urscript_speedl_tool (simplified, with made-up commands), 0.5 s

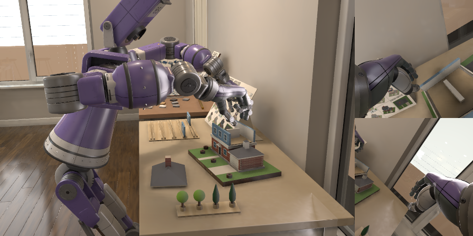R 167 276 968, 38 91 19, 81 -42 40, 18, tips 15 30 125, 24 63 125, 6 63 125, -10 41 66. L 252 396 1545, -1 100 -1, -97 -1 -23, 17, tips 15 -31 124, 23 -63 125, 6 -63 126, -10 -41 66. Base. Camera 592, -1 27 96, 100 2 0

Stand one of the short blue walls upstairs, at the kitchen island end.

right: speedl(in_tool([0.000, 0.000, 0.000, 0.00, 0.00, 0.00]), a=5)
right: rq_move(206)
right: set_thumb([0.000, 0.000, 0.000])
right: set_index([0.000, 0.000, 0.000])
right: set_middle([0.000, 0.000, 0.000])
right: set_ring([0.000, 0.000, 0.000])
left: speedl(in_tool([-0.268, 0.050, 0.023, 0.00, -0.01, 0.07]), a=5)
left: rq_move(187)
left: set_thumb([0.002, 0.004, 0.000])
left: set_index([0.000, -0.009, 0.000])
left: set_middle([0.000, -0.010, 0.000])
left: set_ring([0.000, 0.000, 0.000])
set_base([0.000, 0.000, 0.000])
